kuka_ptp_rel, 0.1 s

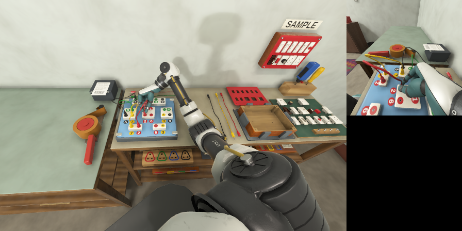R joints 39 27 86 75 -103 -12, 519 -234 84, -38 43 -82, 75 66 0, 0, tips 17 39 125, 16 56 126, 7 45 65, -10 43 58, -22 41 53. Torso joints 284. Base. Head -38 46. Camera 95 -53 578, 48 -42 -77, -61 -79 5

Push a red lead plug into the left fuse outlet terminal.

PTP_REL {A1 -0.03, A2 0.00, A3 0.05, A4 0.01, A5 0.01, A6 0.02}
SET_thumb({thumb_x 0.0, thumb_y -4.2, thumb_z 0.2})
SET_index({index_x -0.4, index_y 3.3, index_z 0.8})
SET_middle({middle_x 0.0, middle_y -1.0, middle_z 1.8})
SET_ring({ring_x -0.2, ring_y -1.1, ring_z 1.8})
SET_little({little_x 0.9, little_y -1.0, little_z 1.8})
